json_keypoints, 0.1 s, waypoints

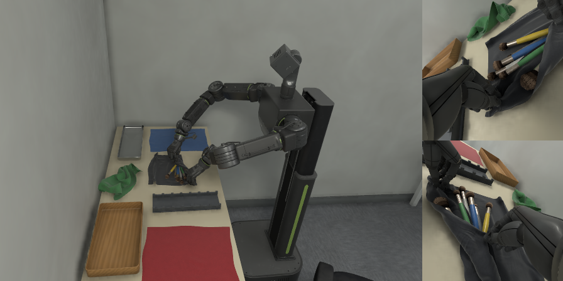R 548 -149 34, -5 16 -99, 67 74 9, 0, tips 12 42 104, 19 39 104, 5 41 106, -10 38 102, -23 40 92. L 472 7 14, 1 -5 -100, -97 -24 1, 0, tips 12 -35 105, 18 -45 106, 2 -43 106, -11 -38 102, -23 -40 92. Base. Camera 636 1297 1069, -16 -84 -52, -99 14 7
{"right": {"points": [553.5, -167.9, 152.5, 541.0, -156.4, 33.3, 554.3, -141.5, 35.1], "thumb": [11.9, 42.1, 103.8], "index": [18.5, 39.1, 104.5], "middle": [5.2, 41.3, 106.0], "ring": [-10.0, 38.1, 102.5], "little": [-22.7, 40.3, 92.1]}, "left": {"points": [471.1, 13.7, 133.6, 462.4, 4.8, 13.8, 481.8, 9.6, 13.7], "thumb": [11.6, -34.6, 105.4], "index": [18.2, -44.7, 106.3], "middle": [2.2, -43.1, 105.9], "ring": [-10.7, -38.1, 102.4], "little": [-23.3, -39.6, 92.1]}, "base": [0.0, 0.0, 0.000]}

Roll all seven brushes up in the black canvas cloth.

{"right": {"points": [551.0, -171.2, 163.0, 538.8, -159.0, 43.8, 552.8, -144.8, 45.6], "thumb": [14.0, 55.9, 98.3], "index": [16.2, 31.1, 100.5], "middle": [4.1, 34.9, 102.6], "little": [-23.1, 41.1, 92.0]}, "left": {"points": [473.4, 14.6, 141.6, 464.6, 5.6, 21.9, 484.1, 10.3, 21.8], "thumb": [16.5, -66.7, 87.7], "index": [15.7, -26.7, 97.9], "middle": [4.2, -32.8, 100.6], "ring": [-10.6, -38.3, 102.3], "little": [-23.2, -40.0, 92.1]}, "base": [-0.1, 0.7, 0.000]}
